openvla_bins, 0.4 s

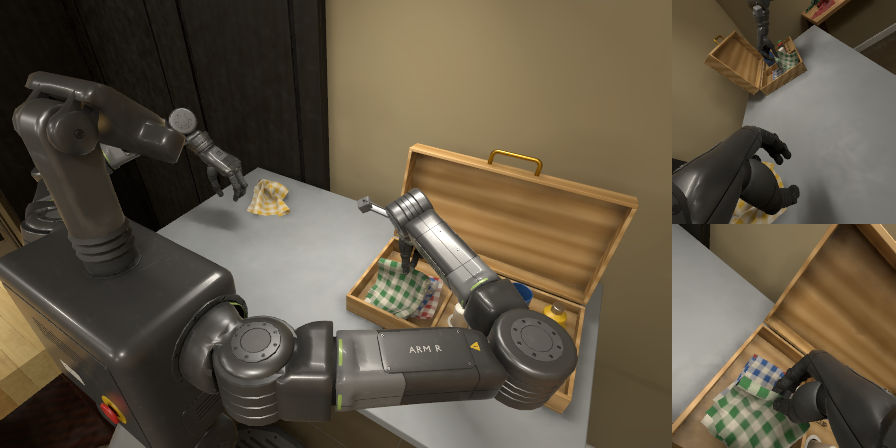R 166 97 879, -6 85 52, 53 -42 74, 0, tips 14 36 126, 24 51 126, 6 51 127, -10 43 56, -22 42 51. L -306 -85 1084, 1 79 61, -96 -17 24, 37, tips 15 -21 125, 24 -72 126, 6 -73 125, -10 -41 66, -21 -39 60. Base. Camera 724, -1 -79 -62

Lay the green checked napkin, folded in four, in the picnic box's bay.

146 124 159 123 126 130 0 128 128 128 128 128 128 128 128 128 128 128 128 128 128 128 128 128 128 128 128 128 96 128 128 128 128 128 128 128 128 128 128 128 128 128 128 128 128 128 128
